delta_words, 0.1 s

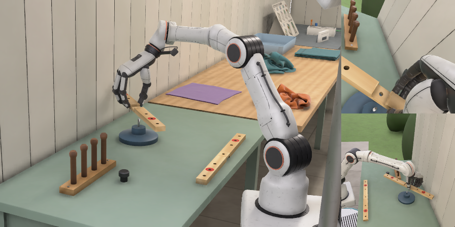R -119 606 2052, -1 100 -3, -91 -2 -41, 30, tips 22 39 176, 30 91 178, 5 91 177, -17 90 173, -39 89 155. Camera 1548, 1 30 95, 100 -4 0

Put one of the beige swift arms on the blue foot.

R right 6 down 14 away 20 tipright 1 close 15t499525493i499486496m500494498r500496499l500500500
